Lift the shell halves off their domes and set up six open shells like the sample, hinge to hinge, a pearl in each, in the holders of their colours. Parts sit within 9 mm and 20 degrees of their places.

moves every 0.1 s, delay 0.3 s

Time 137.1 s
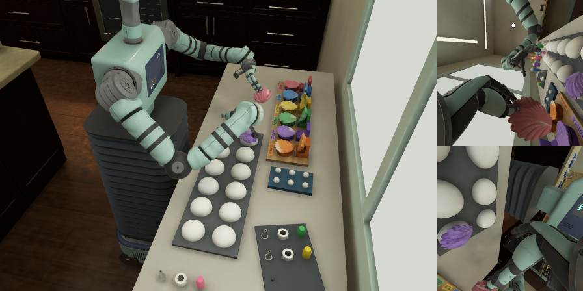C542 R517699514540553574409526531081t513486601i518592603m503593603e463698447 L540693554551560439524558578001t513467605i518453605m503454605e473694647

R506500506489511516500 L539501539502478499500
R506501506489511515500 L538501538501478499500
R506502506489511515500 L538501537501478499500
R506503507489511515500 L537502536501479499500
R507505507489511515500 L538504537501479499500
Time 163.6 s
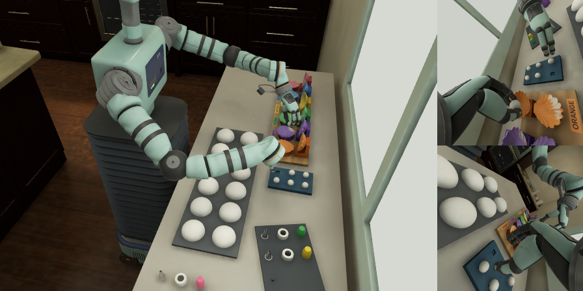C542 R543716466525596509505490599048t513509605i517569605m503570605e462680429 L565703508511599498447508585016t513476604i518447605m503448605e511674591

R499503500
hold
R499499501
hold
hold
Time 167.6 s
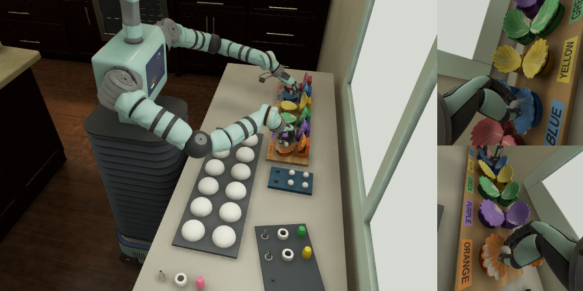C542 R563726505510599494586495552015t513524604i518553605m503552605e478682453 L584726599533592521422514560015t512476604i517447605m504448606e489683642

hold
hold
Lt501496499m499502499
L499497499
hold
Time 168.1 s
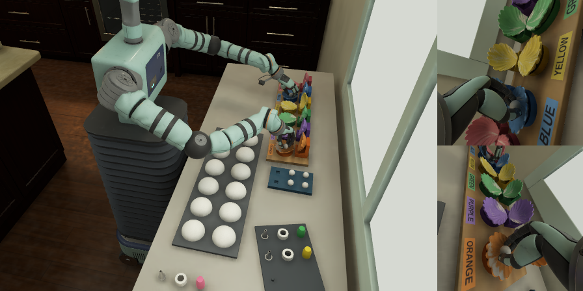C542 R563728505510599494586494551015t513524604i518553605m503552605e478683454 L584729599533592522421514560015t512476604i517447605m504448606e488684641

R498498498 L499497498
R498498497 L499497497
hold
hold
Ri500497499
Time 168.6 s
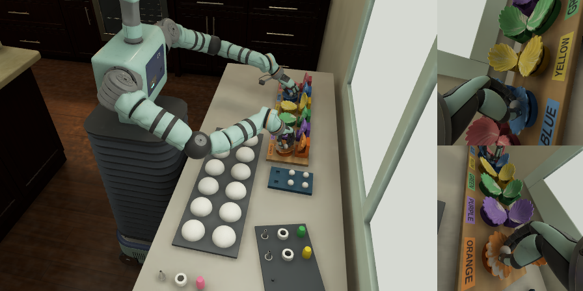C542 R563728505510599494586494551015t513524604i518553605m503552605e478683454 L584729599534592522421514560015t513475604i517447605m503448605e489684641

Rt500502500i500499500m500499500 L499497499t500499500i500501500m500501500
R498497499t500499500i500501500m500501500 L499496499t500501500i500499500m500499500
R498495499 L498495499
R499495499t500498500i500502500m500502500 L498495500t500502500i500498500m500498500
R499495500t500498500i500503500m500502500 L498495500t500502500i500497500m500497500
R498494500t500497500i500504500m500504500 L498493499t500503500i500496500m500496500
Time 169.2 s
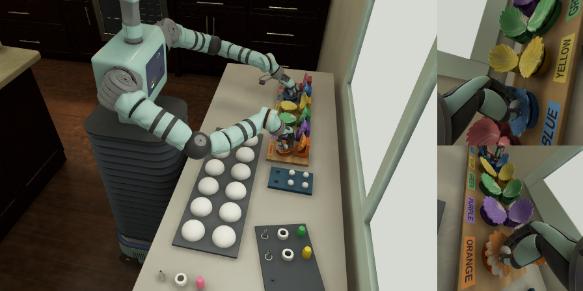C542 R563728504510599494586494551016t513524605i518553606m503552606e477683453 L584729599533592522421514560016t513476604i517447605m503448605e489684641

R496488500t500491500i500509500m500510500 L497488499t500509500i500491500m500490500
R493483500t500486500i500513500m500515500 L493483500t500513500i500487500m500485500
R481482502t500490500i500511500 L481482503m501488500
R470485505t500494500 L471485505
R469491506 L470490505
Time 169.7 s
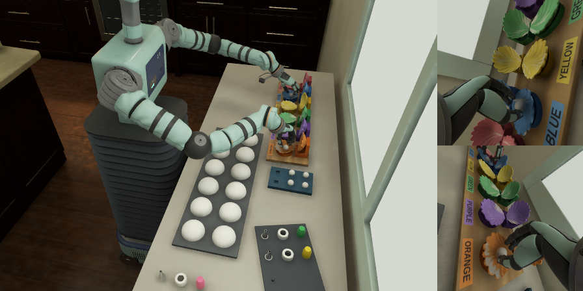C542 R562725505510599494586494551026t513520605i518558606m503557606e478682453 L584725599534592522421514560026t513480604i517441605m503442605e489683642

R475497505 L474496505
R484500502 L484500503
R492500500 L493500501
hold
hold
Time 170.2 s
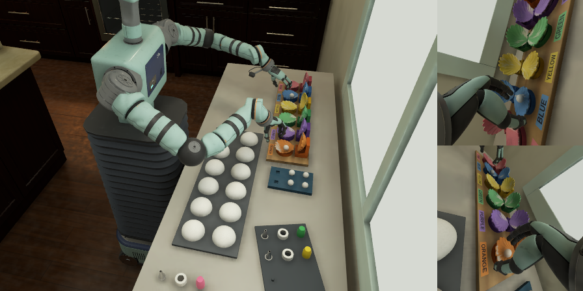C542 R550719507511599494586494551048t513509605i518569606m503570606e473683446 L571720602534591522421515560048t513491604i517431605m504431605e480680651

L498498499
R498498500
hold
hold
L499499499
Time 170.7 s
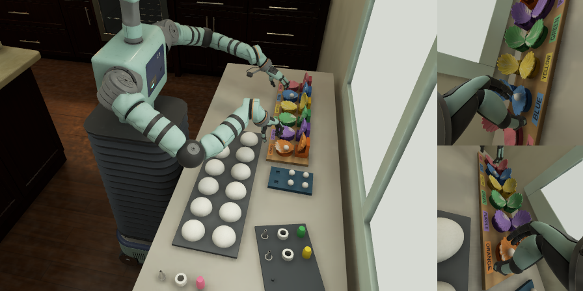C542 R548720507510599494586494551048t513509605i518569606m503570606e473684445 L570720602533592522421514560048t513491604i517431605m504431605e479679652

R499499500
hold
hold
R499498499
hold
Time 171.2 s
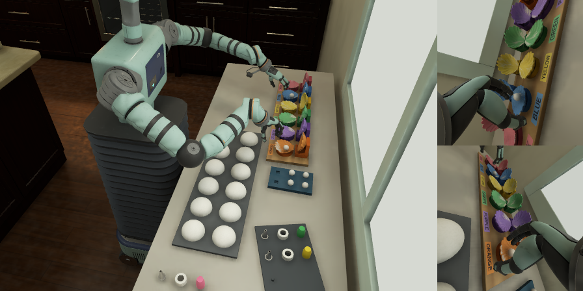C542 R548720508510599494586494551048t513509605i518569606m503570606e473684445 L569720602533592522421514560048t513491604i517431605m504431605e479679652

B500496500
B501484499
B501468498
L498496493 B501456497
B502451497
B502453497
B501462498
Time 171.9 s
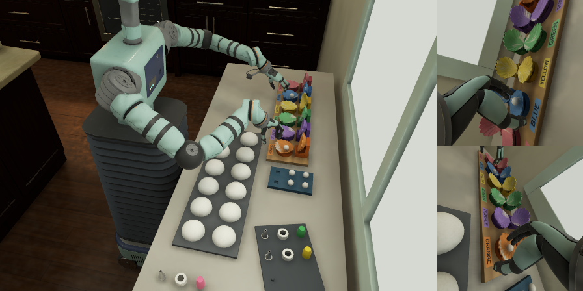C542 R547720502510599493586495551048t513509605i518569606m503570606e471684437 L569721596533592521421515560048t513491604i517431605m504431605e478680645

B501477499
hold
hold
hold
hold
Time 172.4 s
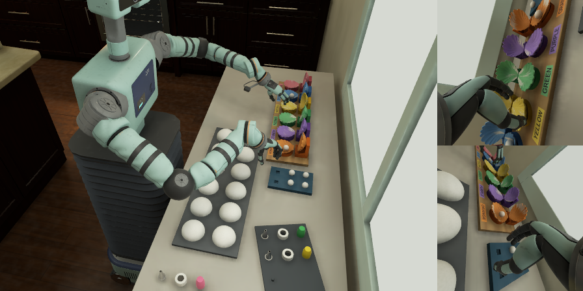C542 R542720475510599495586494550048t513509605i518569606m503570606e466684416 L564719569534591523422514561048t513491604i517431605m504431605e475679623

hold
hold
hold
hold
hold
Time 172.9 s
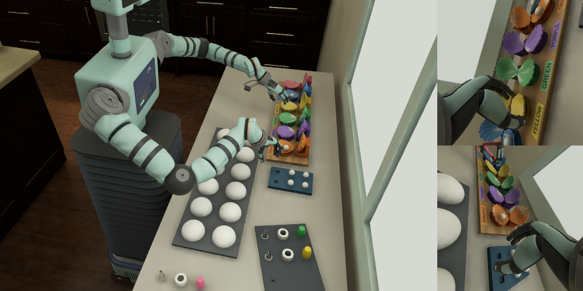C542 R543720479510599494586495550048t513509605i518569606m503570606e466684416 L565721573534592522422514561048t513491604i517431605m504431605e475680623

hold
R499498499 L499496499
R498496498 L498492498
R498492498 L498484497
R499487499 L499476494
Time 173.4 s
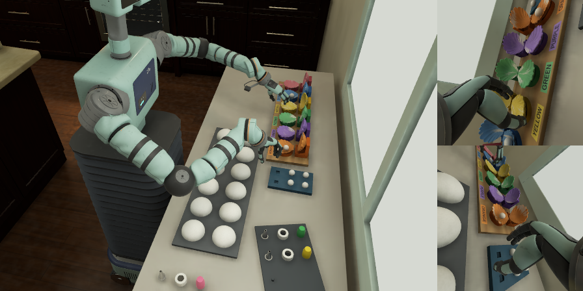C542 R543720478510599494586494550048t513509605i518569606m503570606e466684416 L565721572534592522422514561048t513491604i517431605m504431605e475679623

R498478497 L499469480499501502500
R498470494 L499465464498502504500
R498468492 L500471451498503505500
R497469490 L500480442497503505500
R496471490 L499488438497503505500
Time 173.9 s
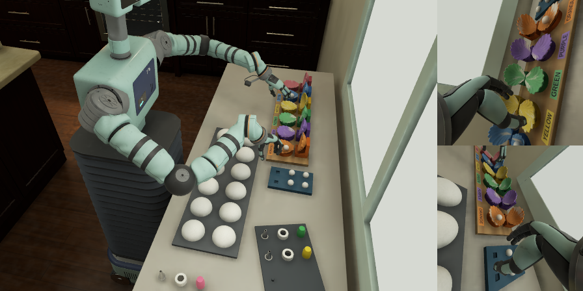C542 R542714477510599494586494550048t513509605i518569606m503570606e467681414 L565711567533592521422514561048t513491604i517431605m504431605e478676622

R496472490 L499493438497503506500
R497473490 L499496438497503506500
R497474491 L499499438497504505500
R497475491 L499502438496504505500
R497476491 L499505439496503505500
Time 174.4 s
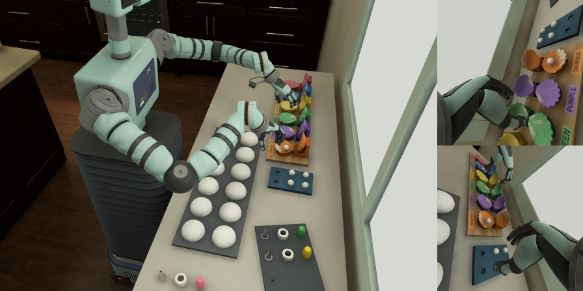C542 R541698472510599494586494550048t513509605i518569606m503570606e468672410 L565702536524596515424508565048t513491604i517431605m504430605e495676604

R497476491 L500508439497503505500
R496477491 L500510440497503505500
R496478491 L499515442497503505500
R497479492 L499520445496503504500
R498482494 L500526455497502503500
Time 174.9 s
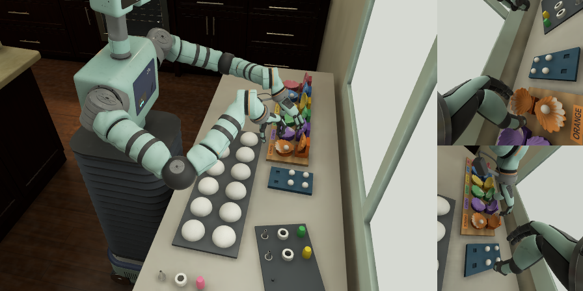C542 R540685467510599494586494550048t513509605i518569606m503570606e468664406 L565705501513599509428504569048t513491604i517431605m504430605e505677576

R498486496 L500530467498502502500
R498492498 L500527482498501501500
L499520495
R499498502 L499511502
R499498502 L500504503
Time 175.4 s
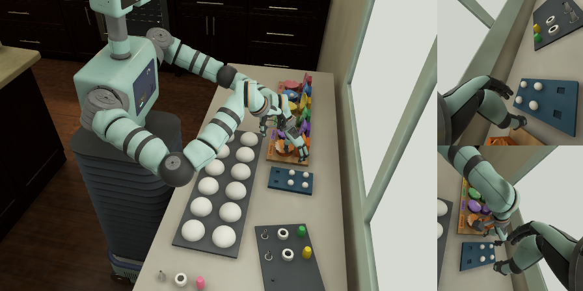C542 R539675463510599494586494550048t513509605i518569606m503570606e468658403 L564718473505600504431500573048t513491604i517431605m504430605e504677549

hold
hold
hold
hold
hold
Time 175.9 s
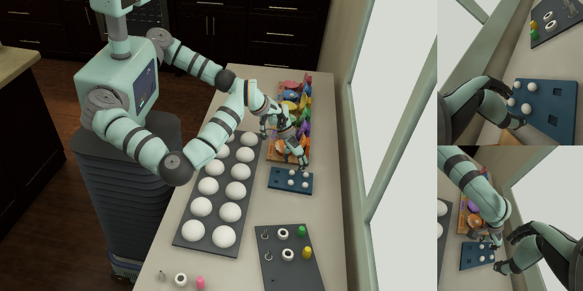C542 R539675463510599494586494550048t513509605i518569606m503570606e467658403 L565724472505600503431501573048t513491604i517431605m504430605e502679547

R499498502 L498498502
hold
L499498502
hold
R499499501
L498499501t500496500i500503500m500503500
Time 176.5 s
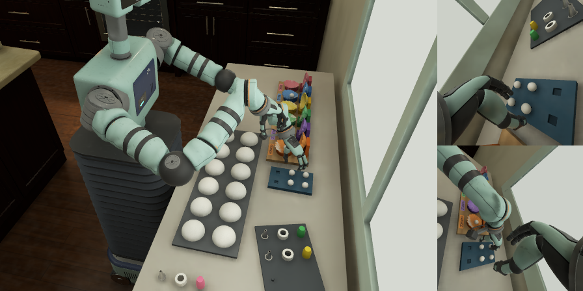C542 R539675463510599494586494550048t513509605i518569606m503570606e468658403 L564724472505600503431501573048t513491604i517431605m504430605e502679547

L498504501t500494500i500505500m500505500
L498510501m500505500
L498515500t500495500i500505500m500505500
L498518500t500496500i500505500m500505500
L498513501t500496500i500505500m500505500
L499506501t500496500i500505500m500505500
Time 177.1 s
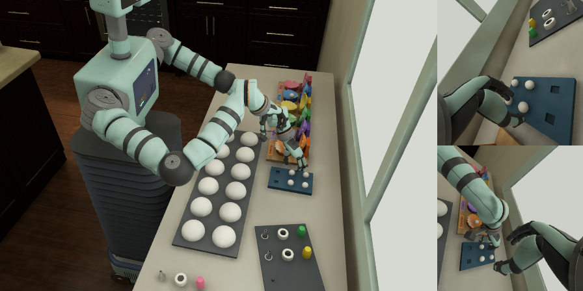C542 R539675463510599494586494550048t513509605i518569606m503570606e468658403 L564727472505600503431501573038t513486604i517435605m504435605e502680547

L499501501t500496500i500505500m500505500
Lt500496500i500505500m500505500
Lt500496500i500505500m500505500
Lt499496500i500505500m500505500
Lt499495500i501500500m500505500
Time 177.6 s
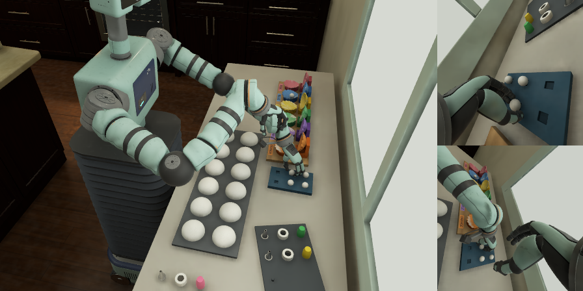C542 R539675463510599494586494550048t513509605i518569606m503570606e468658403 L564733472505600503431501573027t513481605i517442605m504442605e500682545

Lt499500500m500506500
L498497501t500497499i500503499m500501499
L498495501t501496498i500505499
R499499501 L499488502t501494499m500501499
R501502501 L499478502m500502499
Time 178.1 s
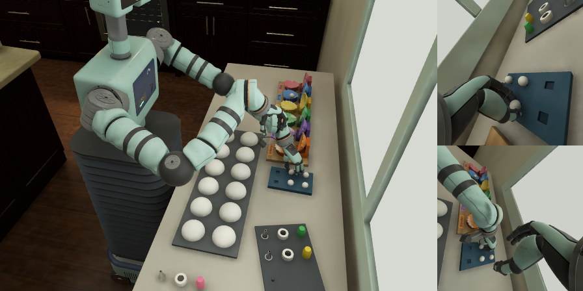C542 R539675463510599494586494550048t513509605i518569606m503570606e468658403 L564733472505600503431501573019t513478605i518445605m504448606e500682545

R506513500500502501500 L500465506
R513525499501504501500 L501453511
R520539499501506502500 L502449515
R525549499501507503500 L503449518
R526553498501507502500 L503452519
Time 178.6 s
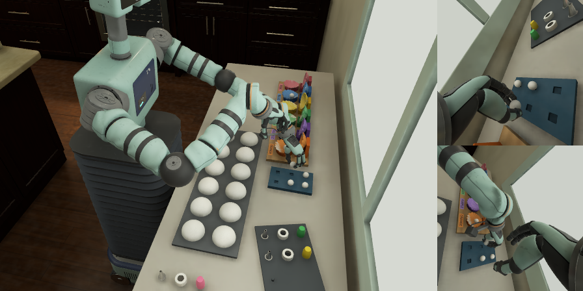C542 R541679462509599494587495548048t513509605i518569606m503570606e468659404 L565721474505600503431501573016t513476605i518447605m504448605e502679548

R525552497501507502500 L502458518500500501500
R523550498501506502500 L502463516e507481511
R519547498500505501500 L502470514
R513537498500504500500 L501479511
R508527499500503500500 L500486507
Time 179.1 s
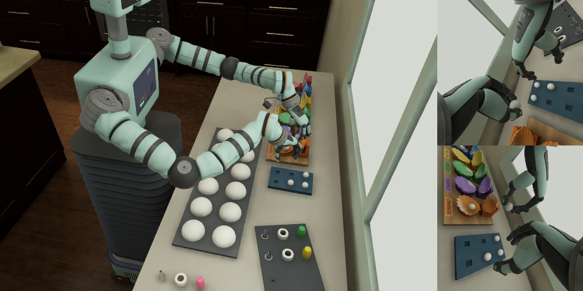C542 R555707461502600496593499537048t513509605i518569606m503570606e471672413 L567696483505600503431501573016t513476605i518447605m504448605e508671557

R503516500 L499492503
R500506500
R499501499
hold
hold
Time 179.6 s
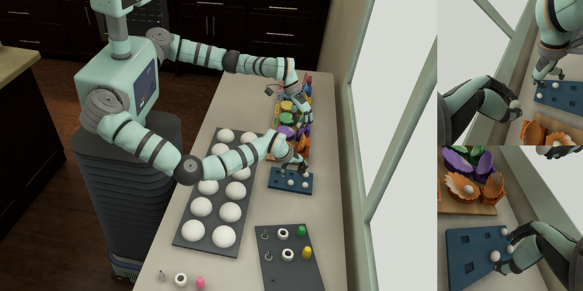C542 R561724460500600497595501532048t513509605i518569606m503570606e473678422 L568688487505600503431501573015t513476605i518447605m504448605e510665561

hold
hold
hold
L498499500
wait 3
R498503500t500506500i500495500m500494500
R498509500
R498515500i500495500m500494500
R498518500t500504500i500494500m500494500 L499498500
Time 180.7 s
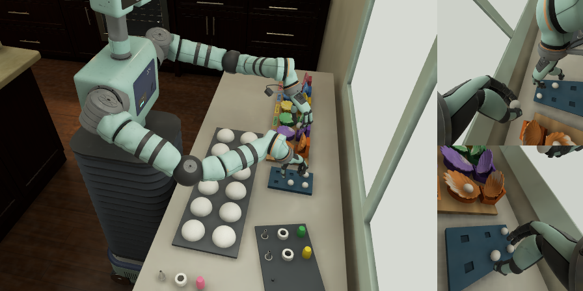C542 R561724460501600496595500532048t513509605i518569606m503570606e472679422 L568688487505600503431501573015t513476605i518447605m504448605e509665561

R499513500t500504500i500494500m500494500
R499506500500501499500t500504500i500494500m500494500
Rt500504500i500494500m500494500
R498499500500500500500t500505500i500494500m500494500
Rt500505500i500494500m500494500
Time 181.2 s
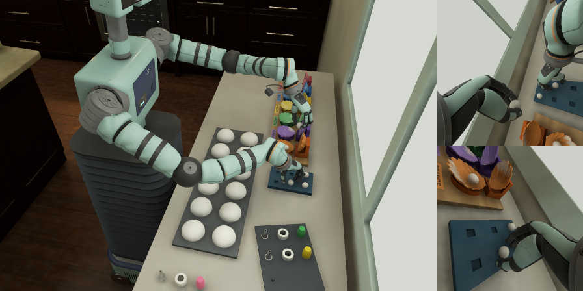C542 R561732460501600497595500532032t513516605i518561606m503560606e472682424 L568688487505600503431501573015t513476605i518447605m504448605e510665560

Rt500505500i500494500m500494500
Rt500505500i500499500m500499500
Rt500502499i500497499m500498499
R498497501t500504498i500496498m500497498
R498495501t500504499
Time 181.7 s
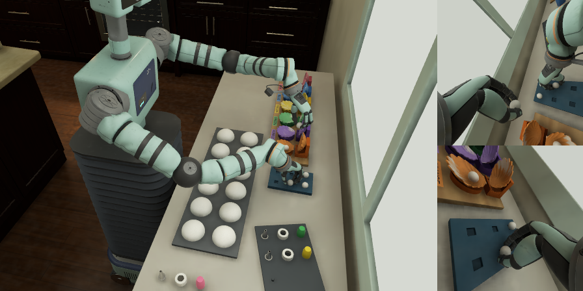C542 R561733460501600497595500531018t513522605i518553606m503552606e471682424 L568688487505600503431501573015t513476605i518447605m504448605e509665560

R498487500t500506499i500496499m501496499
R495478501m501497500
R483472504
R472470506
R469476506
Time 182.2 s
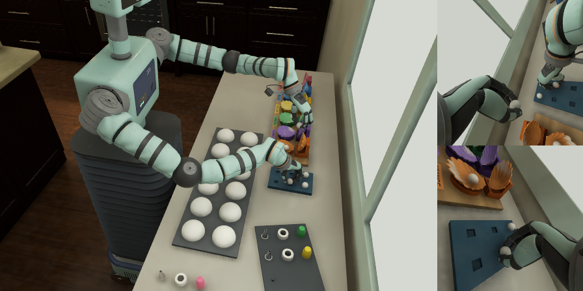C542 R561730460501600497595500531016t513522605i518551605m503551605e471682423 L568688487505600503431501573015t513476605i518447605m504448605e509665560

R472486506
R482493504
R491497503
hold
hold
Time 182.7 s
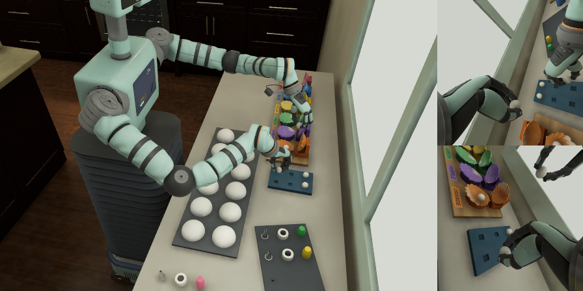C542 R548718463502600496595499531015t513523605i518551605m504551606e466681413 L567688487505600503431501573015t513476605i518447605m504448605e509665560

hold
R498498500
hold
Lt499496499i499504499m500501500 B500506500
B500516500
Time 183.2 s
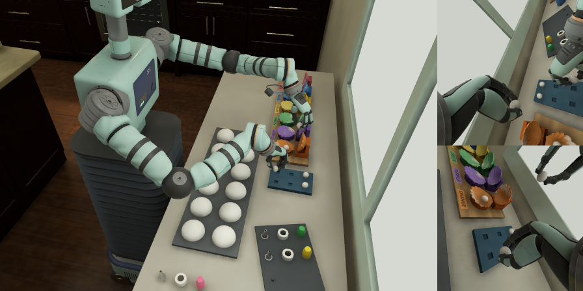C542 R546718463501600497595500531015t513523605i518550605m504551606e466681412 L568688487505600503431501573015t513476605i518447605m504448605e510665560

B500528500
B500539500
B500548500
B500555500
R499498501 B500560500
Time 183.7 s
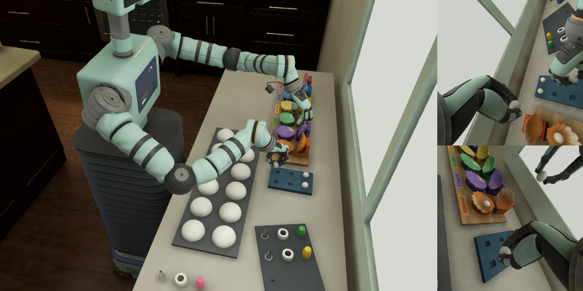C542 R547718468501600497595500531015t513523605i518550605m504550606e467681418 L569688491505600504431500573015t512476604i517448605m503448605e511665567

B499562500
B499563500
Lt502496499 B500562500
B500559500
B500553501
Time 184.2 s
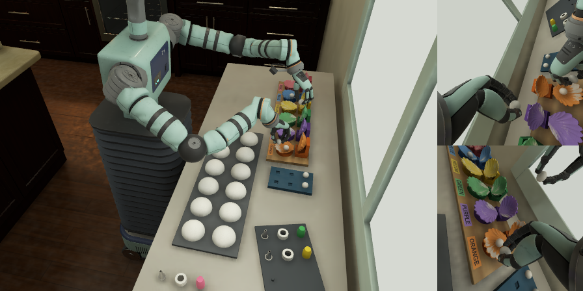C542 R555718503501600497595500531015t513523605i518550605m504550606e474681448 L577688527505600503431501573015t512476604i517448605m503448605e518665597

B500545501
B500536500
Rt501505499i500498500m500497498 B500525500
B500514500
hold
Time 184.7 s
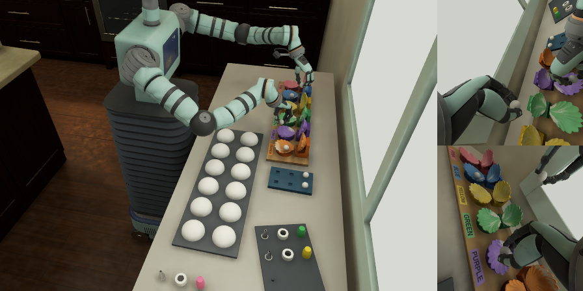C542 R562718533501600496595500532015t513523605i518550605m504550606e481681479 L584688557504600503431501573015t513476604i517448605m503449605e525665627

hold
hold
hold
hold
R499496503
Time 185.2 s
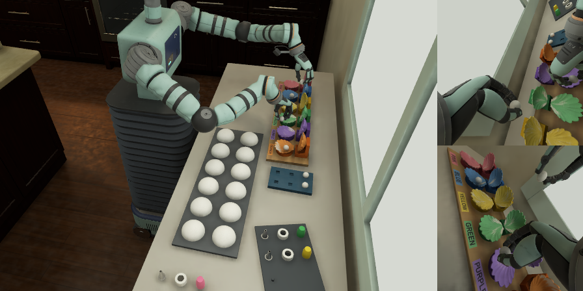C542 R563718537501600497595500532015t514523605i518550606m504550605e482681485 L584688560505600503431501573015t513476604i517448605m503449605e526665634

R499494502m500499500 L499499503
R500488502498501499500 L499502510501500498500t499496499
R502482504497503497500 L499507521501501496500
R505484510494504496500 L500513538502501494500
R507490516492506495500 L502519553503501492500
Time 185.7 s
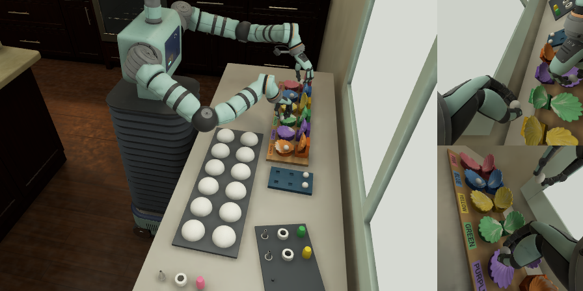C542 R563716538501600496595500531015t514523605i518551606m504550605e483680486 L584688562505600503431501573015t513476604i517448605m503449605e526665635

R508496518491507494500 L503523558502502492500
R508500517491506493500 L503525558502501492500
R508503515491506493500 L502527556503501491500
R507507513491506494500 L502528554504501491500
R507512513492506494500 L502530552504501492500
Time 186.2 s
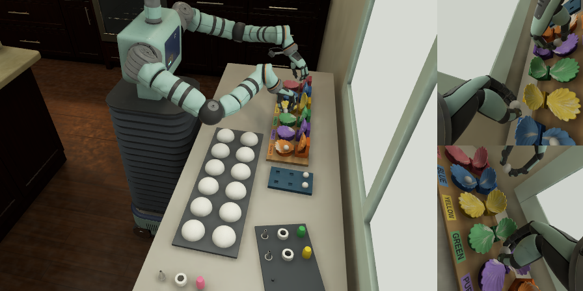C542 R568711544509598482597495522015t514523605i518551606m504551606e488678492 L587699587519598507434508574015t512476604i517448605m503449605e522674655

R507516513492506493500 L501533550503501492500
R505522511493505494500 L501536542502501493500
R503526508495503496500 L501536532502501495500
R501523504497502498500 L500529517t502496499
R500518500 L499520505501500499500
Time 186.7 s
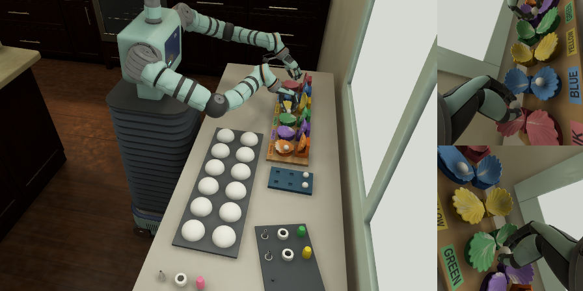C542 R573718551517592465598486512015t514523605i518551606m504551606e492680506 L589717616535593511437514576015t512476604i517448605m503449605e508683678

R499510498 L499510500
R498503499 L498503499
R498500500
L499498499
hold
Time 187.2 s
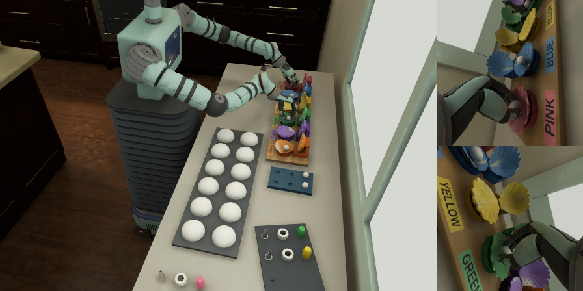C542 R574729552518590461598484510015t514523605i518551606m504551606e492684512 L590729623538592513438515577015t513476604i517448605m503449605e502689681

hold
hold
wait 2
R498499498 L499497498
Lt499496499
R499498499
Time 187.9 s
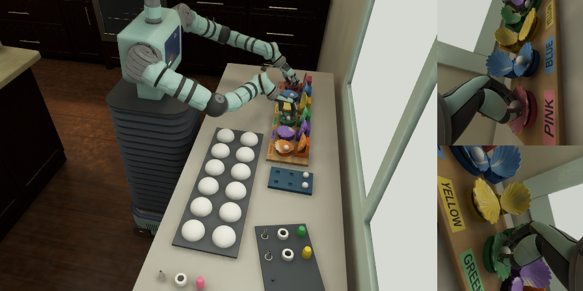C542 R574729553518590461598484510015t514523605i518551606m504551606e492684513 L590729623538592513438515577015t513476604i517448605m503449605e502689681

hold
hold
Rt500502500i500499500 Lt500498500i500501500
R498497499t500501500i500499500m500499500 L498497500t501500500i500500501m500501500
R499495499t500499500i500501500m500501500 L498495499t500501500i500499500m500499500
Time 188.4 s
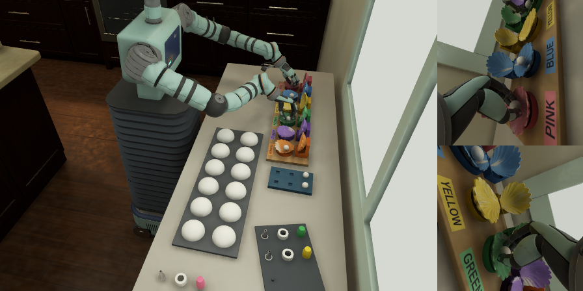C542 R574729552518590461598484510015t514523605i518551606m504551606e491685512 L590729623538592513438515577015t512476604i517448605m503449605e502689681

R499494499t500498500i500502500m500502500 L499494499t500502500i500498500m500498500
R499494499t500498500i500503500m500503500 L499495499t500502500i500498499m500497500
R499492499t500497500i500503500m500503500 L498496499t500503500i500497500m500496500
R498482499t500493500i500510500m500510500e504492496 L498493500t500508500i500491500m500490500
R498469498t499488499i500514499m500514499e505488494 L498489500t500513500i500486500m500485500
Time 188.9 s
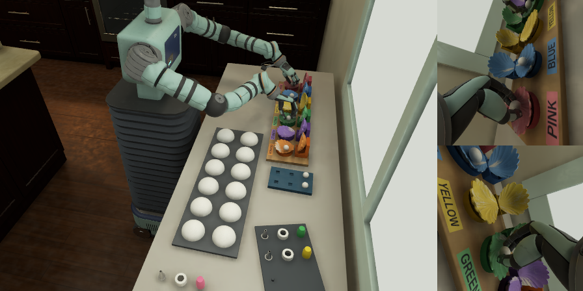C542 R574728552518590461598484510018t514521605i518552606m504552606e492684512 L590728623538592513438515577019t512478604i517446605m503447605e502688681

R499454494501502499500t499489499i499514499m500514499e506485492 L497483500499500500500t501510500i500487500
R499443488502504499500t499494500e506481490 L495478500498499500500
R500442478504507500500t500498500e505481487 L491476500497498500500
R501446468506510499500i500501500e503482484 L487474501496497501500t500501500
R501455457508514498500 L482475502495496501500
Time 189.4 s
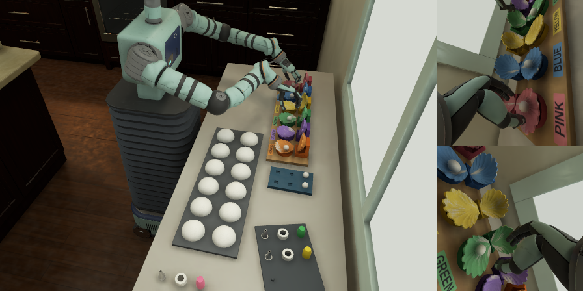C542 R574711551518591462598483508045t513510604i518567605m504567605e493679509 L589723623538592512438516577045t512490605i517432605m503432606e502686683

R501464448510517499500 L480474504493495501500
R501475443511518499500 L478476504492495502500
R502484440510519498500 L476478503492495502500
R502492439510520498500e491495478 L476480504492495502500
R502498438511520498500 L477480504491494502500
